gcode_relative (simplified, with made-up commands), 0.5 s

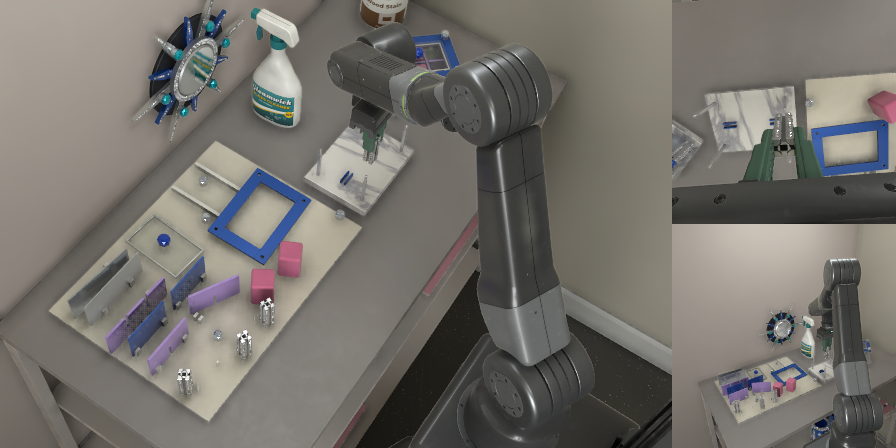R 514 -273 209, -1 -1 -100, -3 100 -1, 19. Base. Camera 78 642 1445, 26 -49 -83, -82 -57 8

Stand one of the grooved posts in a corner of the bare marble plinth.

G91 G1 X0.4 Y0.4 Z-21.0 A0.0 B0.0 C0.0 S0.3
